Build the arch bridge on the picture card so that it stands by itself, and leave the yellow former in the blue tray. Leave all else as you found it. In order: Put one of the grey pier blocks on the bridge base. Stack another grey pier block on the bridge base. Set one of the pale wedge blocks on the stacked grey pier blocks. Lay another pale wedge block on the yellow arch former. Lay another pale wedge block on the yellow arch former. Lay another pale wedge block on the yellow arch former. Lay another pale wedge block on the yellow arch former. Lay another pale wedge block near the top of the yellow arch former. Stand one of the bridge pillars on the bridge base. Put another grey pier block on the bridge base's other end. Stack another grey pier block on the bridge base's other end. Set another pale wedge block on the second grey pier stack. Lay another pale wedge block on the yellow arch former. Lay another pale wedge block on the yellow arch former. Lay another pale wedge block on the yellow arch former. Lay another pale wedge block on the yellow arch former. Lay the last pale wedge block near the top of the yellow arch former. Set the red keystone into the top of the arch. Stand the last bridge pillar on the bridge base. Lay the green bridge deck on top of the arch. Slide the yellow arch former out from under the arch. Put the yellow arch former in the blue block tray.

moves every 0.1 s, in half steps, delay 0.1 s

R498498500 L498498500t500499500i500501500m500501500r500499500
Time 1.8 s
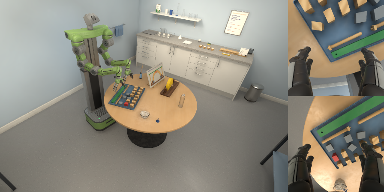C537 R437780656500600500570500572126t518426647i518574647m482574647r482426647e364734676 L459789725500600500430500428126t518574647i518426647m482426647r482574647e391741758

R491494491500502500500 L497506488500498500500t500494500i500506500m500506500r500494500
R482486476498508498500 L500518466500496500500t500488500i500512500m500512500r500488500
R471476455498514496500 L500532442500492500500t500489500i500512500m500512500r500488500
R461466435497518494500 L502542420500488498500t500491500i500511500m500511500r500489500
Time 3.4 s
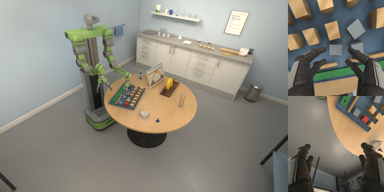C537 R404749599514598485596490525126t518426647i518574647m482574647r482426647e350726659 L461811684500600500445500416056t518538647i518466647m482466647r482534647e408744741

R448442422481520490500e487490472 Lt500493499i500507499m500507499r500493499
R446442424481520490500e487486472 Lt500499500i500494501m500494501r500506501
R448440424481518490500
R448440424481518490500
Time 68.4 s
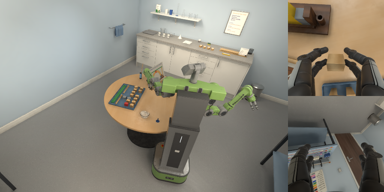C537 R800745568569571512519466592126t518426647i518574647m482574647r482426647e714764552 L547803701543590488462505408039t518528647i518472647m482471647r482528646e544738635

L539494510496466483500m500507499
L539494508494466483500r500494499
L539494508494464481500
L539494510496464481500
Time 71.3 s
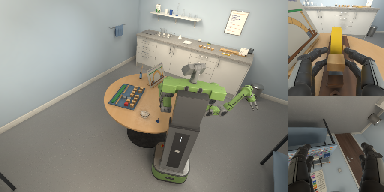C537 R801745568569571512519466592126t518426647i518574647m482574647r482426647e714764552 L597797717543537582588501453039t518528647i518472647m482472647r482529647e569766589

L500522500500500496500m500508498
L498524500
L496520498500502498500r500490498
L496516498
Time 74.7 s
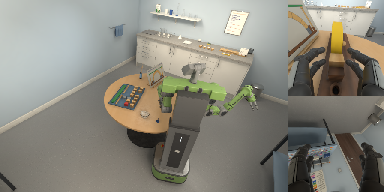C537 R801745568569571512519466592126t518426647i518574647m482574647r482426647e714764552 L594800713545536582588498452056t518536647i518464647m482464647r482536646e568769586

L418486491494496503500
L401502508489496505500
L392512517487494507500
L392512517489494505500
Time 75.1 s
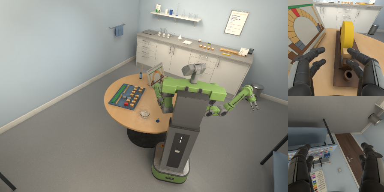C537 R801745568569571512519466592126t518426647i518574647m482574647r482426647e714764552 L577798712542542580589498455056t518536647i518464647m482464647r482536646e565768584

L392514515489494505500
L392512515489492507500
L394512515487492507500
L394512515487494507500
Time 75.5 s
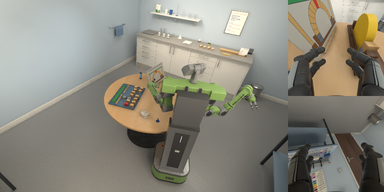C537 R800745568569571512519466592126t518426647i518574647m482574647r482426647e714764552 L554801715536550579591498459056t518536647i518464647m482464647r482536646e558766592

L394512515487494507500
L392512515487492507500
L394512515489492507500
L398512513489494507500
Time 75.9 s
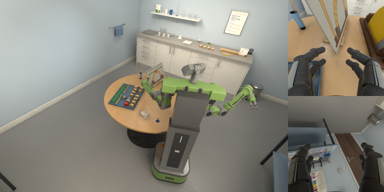C537 R800745568569571512519466592126t518426647i518574647m482574647r482426647e714764552 L531805718531559575593498463056t518536647i518464647m482464647r482536646e548762602

L402510514489494505500
L416508511491494505500
L437506507493494505500
L462504502496496504500
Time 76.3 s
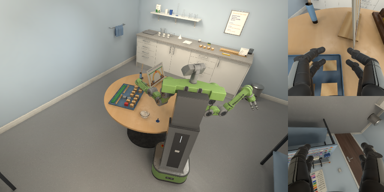C537 R800745568569571512519466592126t518426647i518574647m482574647r482426647e714764552 L512807721527564572594499466056t518536647i518464647m482464647r482536646e537756611

L484498500
hold
hold
hold
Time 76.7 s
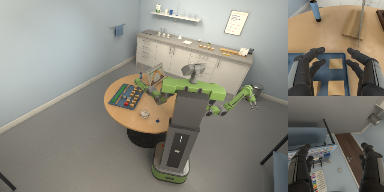C537 R800745568569571512519466592126t518426647i518574647m482574647r482426647e714764552 L509807721525566571595499467056t518536647i518464647m482464647r482536646e535754613

hold
hold
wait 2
Re498500502 L502514498500498500500e504516498
L502530498500496500500
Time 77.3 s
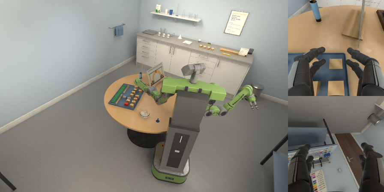C537 R800745568569571512519466592126t518426647i518574647m482574647r482426647e714764552 L509808721525566571595500468056t518536647i518464647m482464647r482536646e535754613

L502538498500496500500
L500536500
L500534498500498502500
L500526498t500497500i500503500m500503500r500497500
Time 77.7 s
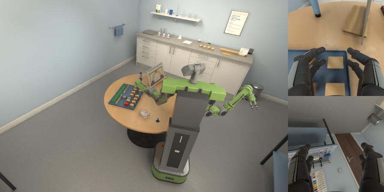C537 R800745568569571512519466592126t518426647i518574647m482574647r482426647e714764552 L509816722523566572595499470056t518536647i518464647m482464647r482536646e535759613

L500516498t500495500i500505500m500505500r500495500
Lt500495500
L498500498t500495500i500505500m500505500r500495500
Lt500499500i500501500m500501500r500499500
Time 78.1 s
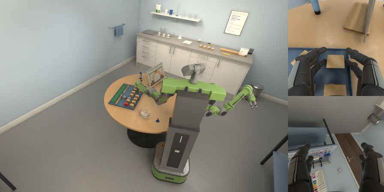C537 R800745568569571512519466592126t518426647i518574647m482574647r482426647e714764552 L509819722522566572595500470047t518532647i518468647m482468647r482532646e535760613

Lt500491497i500513497m500513497r500488497
L500498498t500498500i500502500m500502500r500498500
Lt500493498i500509498m500509498r500491498
Lt500502501i500496501m500501500r500499500
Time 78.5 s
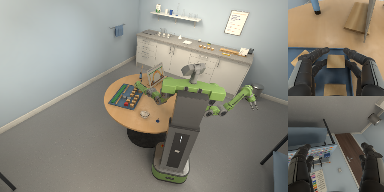C537 R800745568569571512519466592126t518426647i518574647m482574647r482426647e714764552 L509819722522566572595500470035t518526646i518475646m482471646r482529646e535760613

Lt500502501i500497501r500499501
L500492498m500501500
L500476498m500502501r500498501e503502494
L502456498r500497500e505502492
L507436495500504500500e505494492
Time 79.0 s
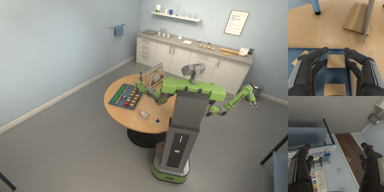C537 R800745568569571512519466592126t518426647i518574647m482574647r482426647e714764552 L509817722522566572595500470039t518528647i518473647m482471647r482530647e536760613

L513432487498512502500r500497499
L526454479495524506500m500503499
L539478472491532509500r500496499
Re498500502 L546490469491536511500m500504499e506500503
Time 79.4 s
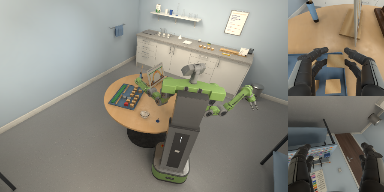C537 R800745568569571512519466592126t518426647i518574647m482574647r482426647e714764552 L512805719527568569593502462039t518528647i518472647m482471648r482529647e537758611

L548494467491538511500r500496499e508500505
L548496467489538509500m500504499e507492509
L548492467489538509500e507486511
L546494467491538509500r500496499
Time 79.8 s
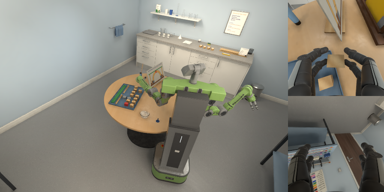C537 R800745568569571512519466592126t518426647i518574647m482574647r482426647e714763552 L522804713537575556580506440039t518528647i518472647m482471647r482529647e539757611

L548494467491538509500
L548494467489538511500m500505499
L548494469489538511500m500505498
L550494469489538509500r500495499
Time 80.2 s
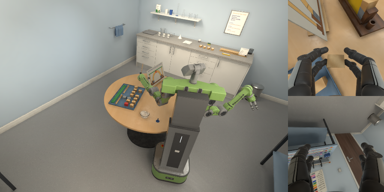C537 R800745568569571512519466592126t518426647i518574647m482574647r482426647e714763552 L533803705543581539560506421039t518528647i518472647m482471647r482529647e541755613

Re498500500 L548494467489538509500e517498514
L548494469491538511500m500505499
L543496470491538511500
L539494474493538511500
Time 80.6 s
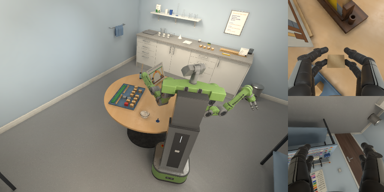C537 R800745568569571512519466592126t518426647i518574647m482574647r482426647e713763552 L543802699545587522537504407039t518528647i518472647m482471646r482529647e545754615

L534494479495538512500
L526494485499538512500r500494498
L519494488501538512500
L515494492501536512500m500506500
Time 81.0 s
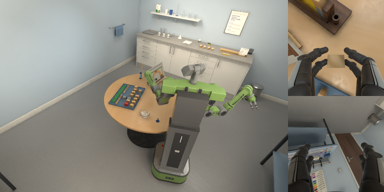C537 R800745568569571512519466592126t518426647i518574647m482574647r482426647e713763552 L550801694541591507510503401039t518528647i518472647m482471646r482529647e549751617

L510494497503536512500r500494499
L508494499505536513500
L506494497505536513500m500507499
L506492497507536513500
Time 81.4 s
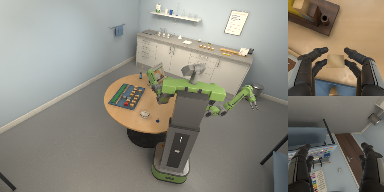C537 R800745568569571512519466592126t518426647i518574647m482574647r482426647e713763552 L552801693533594499483505402039t518528647i518472647m482471647r482528646e552749620

L506494497507536513500
L506494497505536513500m500507498
L506494497505536513500r500493499
L506494497505536513500
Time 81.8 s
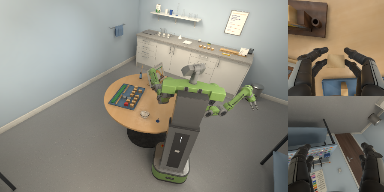C537 R800745568569571512519466592126t518426647i518574647m482574647r482426647e713763552 L553799693523597495456506410039t518528647i518472647m482471647r482529646e555749621

L508496497505536513500
L508494499507536513500
L510494499507536513500
L512494499507536511500r500492499
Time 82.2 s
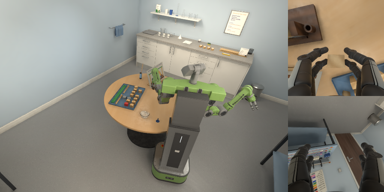C537 R800745568569571512519466592126t518426647i518574647m482574647r482426647e713763552 L555799693512599495434504425039t518528647i518472647m482472647r482529647e559751621

L518496502507536509500
L521494506509536507500
L529494511512536505500m500507498
L535496514514534505500
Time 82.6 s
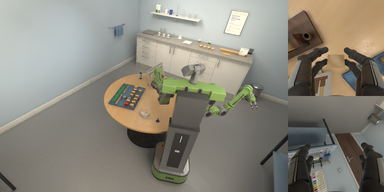C537 R800745568569571512519466592126t518426647i518574647m482574647r482426647e713763552 L559798694504600498416502446039t518528647i518472647m482472647r482529647e563754621

L539496516514536503500r500492498
L540494518514536501500
L544494519514536499500
L544494519514536499500r500492498
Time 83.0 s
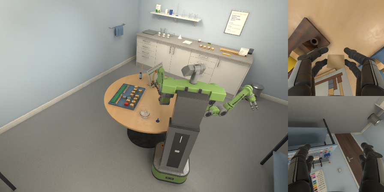C537 R800745568569571512519466592126t518426647i518574647m482574647r482426647e713763552 L567797698502600507405504470039t518528647i518472647m482471646r482528647e567758620

L542494519514536499500m500508498
L542494521514536499500r500492498
L544494521514536499500
L544494519516534500500
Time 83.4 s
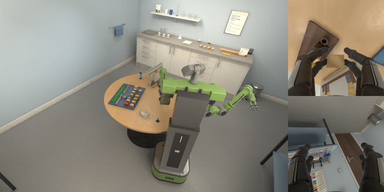C537 R800745568569571512519466592126t518426647i518574647m482574647r482426647e713763552 L576796703505599516400505497039t518528647i518472647m482471646r482528647e571761621

L542496519516534500500
L540496518514536499500
L540494518514536501500
L540494518514534501500
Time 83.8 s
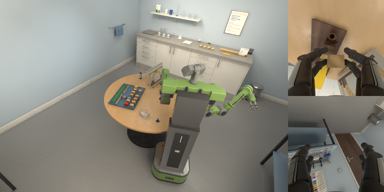C537 R801745568569571512519466592126t518426647i518574647m482574647r482426647e713763552 L586795708510596524403504524039t518528647i518472647m482471646r482528647e574764621

L537496516512530499500m500509499
L527494513510524499500
L515496508508516499500
L506498503m500509498
